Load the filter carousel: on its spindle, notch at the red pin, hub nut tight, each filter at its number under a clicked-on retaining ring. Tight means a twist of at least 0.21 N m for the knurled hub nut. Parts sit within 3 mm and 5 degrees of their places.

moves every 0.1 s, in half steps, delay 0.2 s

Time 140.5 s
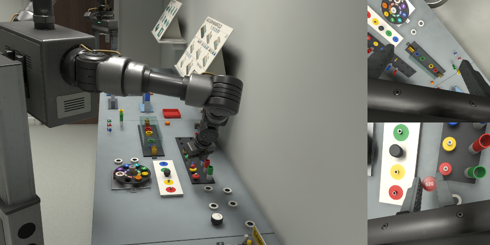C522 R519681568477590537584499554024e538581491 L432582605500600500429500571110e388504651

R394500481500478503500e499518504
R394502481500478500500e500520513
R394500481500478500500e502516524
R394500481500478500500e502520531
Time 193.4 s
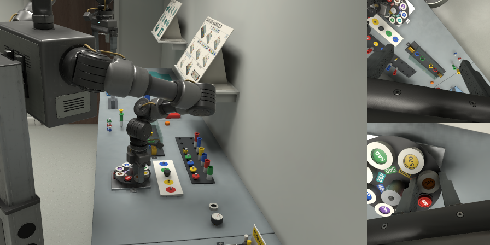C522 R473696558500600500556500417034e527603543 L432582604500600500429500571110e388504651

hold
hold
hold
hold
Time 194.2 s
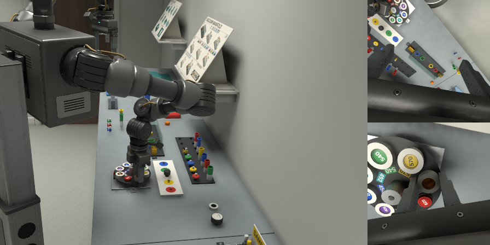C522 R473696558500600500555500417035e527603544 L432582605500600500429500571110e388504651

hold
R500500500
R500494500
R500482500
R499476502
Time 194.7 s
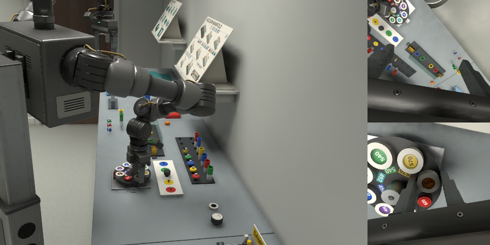C522 R473696558500600500555500417040e527603544 L432582605500600500429500571110e388504651

R499480502
R500488500
hold
hold
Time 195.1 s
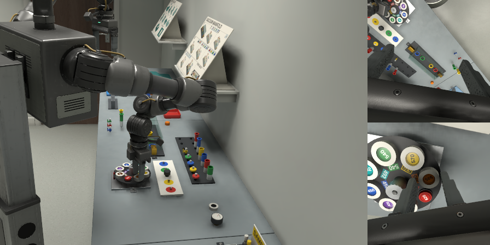C522 R473692558500600501555500417040e527600545 L432582605500600500429500571110e388504651

hold
R500500500500500500480
hold
hold
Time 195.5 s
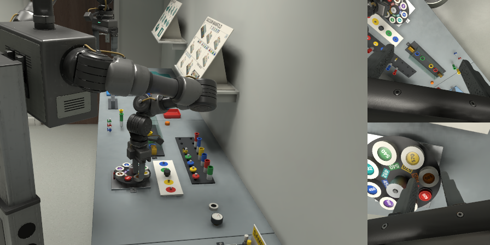C522 R473691558500600500555500417040e528599545 L432582605500600500429500571110e388504651

hold
R500504500
R500510500
R498514499
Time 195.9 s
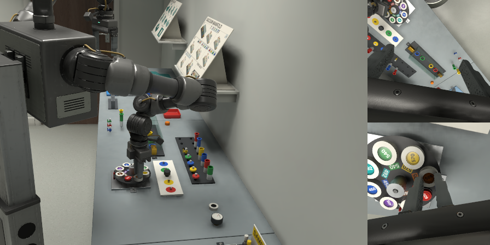C522 R473691558500600500555500417020e528599545 L432582605500600500429500571110e388504651

R498516499
R500522500
R500528500
R500532500
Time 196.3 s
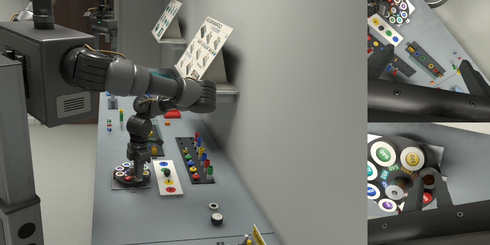C522 R473693559501600501555500417020e527600545 L432582605500600500429500571110e388504651

hold
R500520500
R500500500
R501490498
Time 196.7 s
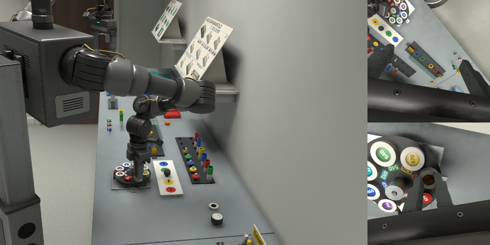C522 R473693559501600500555500417020e527601544 L431582604500600500429500571110e389504651

R501488498
hold
R496496499
hold
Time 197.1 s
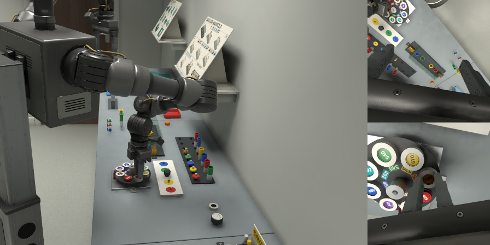C522 R473692558500600500555500417020e528600545 L432582605500600500429500571110e388504651

hold
R502482501
R507466498500502500500
R535470486500512500500e525462463
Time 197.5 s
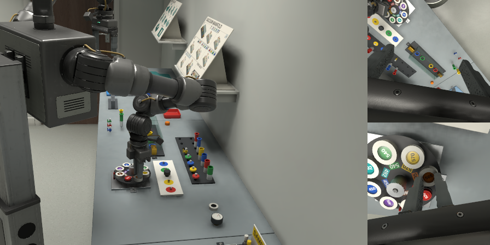C522 R473690558500600500555500417020e528599545 L432582605500600500429500571110e388504651

R569488471500524500527e543468408
R595502463500530500500e549474370
R604508460502532501500e537478359
R604510460502532501500e527478363
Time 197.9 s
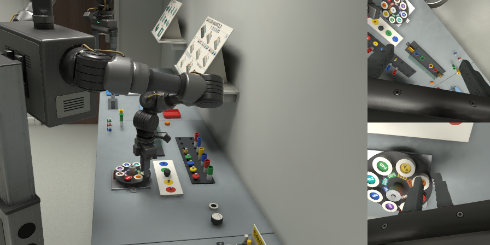C522 R484687554501600500544500410027e535592530 L432582605500600500429500571110e388504651

R604510460500532500500
R600510462500532500500
R599510464500532500500
R601512461500532500500
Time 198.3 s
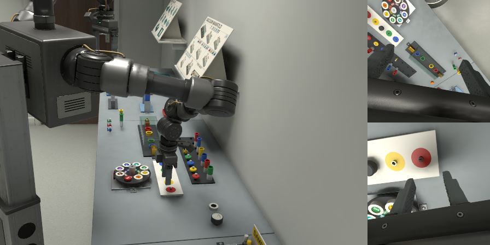C522 R503688547500600501525501403047e538589510 L432582604500600500429500571110e388504651

R603512459500530500500
R603514459500530500500
R601514461500532497500e494490458
R596518464500532497500
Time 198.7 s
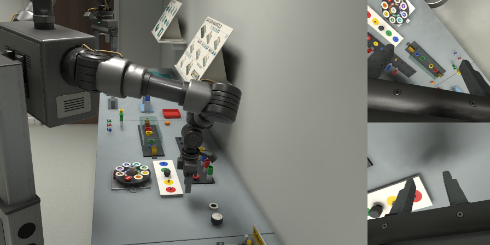C522 R527691538499600501500501400047e537586489 L432582605500600500429500571110e388504651

R591522468500530500500
R568526476500518500500
R542528484
R518518493
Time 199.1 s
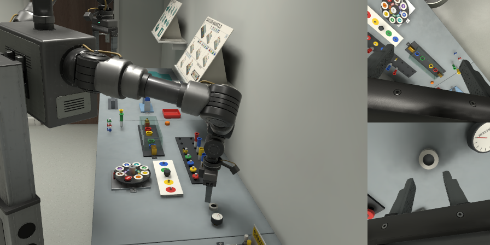C522 R544696531500600500481500402047e536586485 L432582605500600500429500571110e388504651

R504506498
hold
hold
R500500500
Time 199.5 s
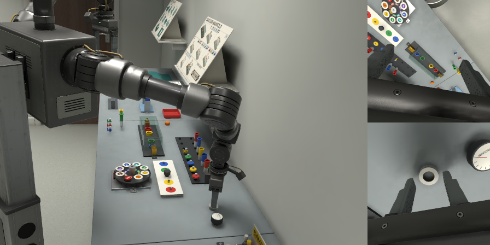C522 R547698530500600500481500402047e536588485 L432582605500600500429500571110e388504651

R500504500
R500516500
R499528502
R499528502
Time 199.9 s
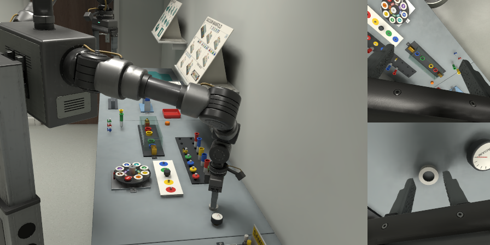C522 R547699530500600500481500402047e536588485 L432582605500600500429500571110e388504651

R499520502
hold
hold
hold
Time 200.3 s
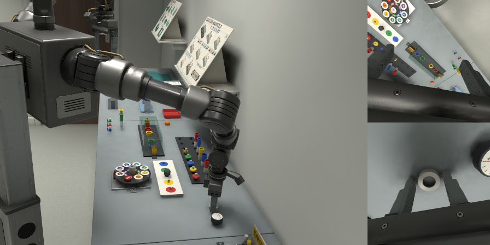C522 R547704530500600500481500402047e536591487 L432582605500600500429500571110e388504651

R500500500500502500460
R500500500500502500460
R500500500500500500460
R500500500500500500466
hold
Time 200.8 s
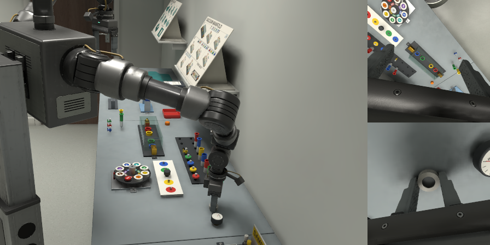C522 R547704530500600500480500402034e536591487 L432582605500600500429500571110e388504651

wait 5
R497480500
R492458501
R477432508
R455420514e501454481
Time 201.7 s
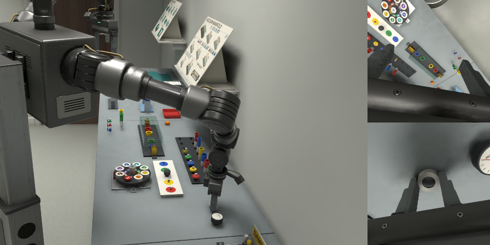C522 R546701530500600500480500402034e536590487 L432582605500600500429500571110e388504651

R430428520
R410448528
R396472533
R394490536
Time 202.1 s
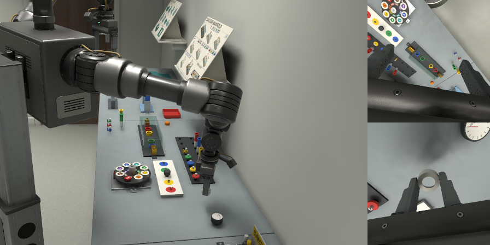C522 R533686534501600501480501402034e536582483 L432582604500600500429500571110e388504651

R392500535
R391500534
R391500534e508518590
R391500534e503520607
